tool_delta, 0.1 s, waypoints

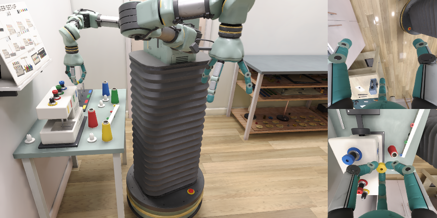R -436 438 1129, 0 100 0, 92 0 -39, 19, tips 0 -19 147, 15 8 146, -15 8 146. L 178 256 637, 0 100 0, -46 0 89, 142, tips 0 82 147, 71 -41 147, -71 -41 147. Base. Camera 698, 2 46 89, 100 -3 0

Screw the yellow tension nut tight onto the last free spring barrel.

R364512470500500460485t500513493i487490492m513492492 L500500500500500500500 B500500500
